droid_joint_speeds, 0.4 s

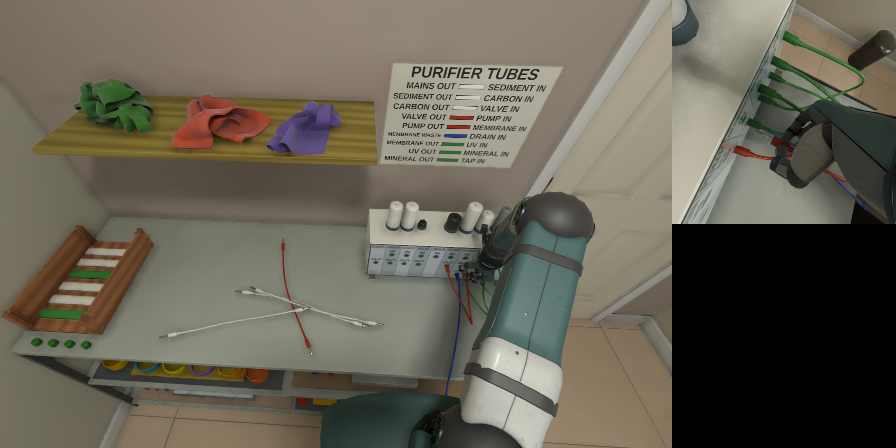R joints 27 63 87 23 82, 582 -230 929, 29 52 -80, -20 -79 -58, 0, tips 19 36 106, 18 57 108, 6 45 63. Torso joints 844. Base. Head 2 48. Camera 19 176 1794, 67 2 -74, 4 -100 0

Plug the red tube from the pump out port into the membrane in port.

[0.00, 0.02, -0.09, 0.07, 0.02, 1.00, 0.000, 0.000, 0.000, 0.000, 0.000, 0.000, 0.000, 0.000, 0.000, 0.000, 0.000, 0.000, 0.000, 0.00, 0.00]
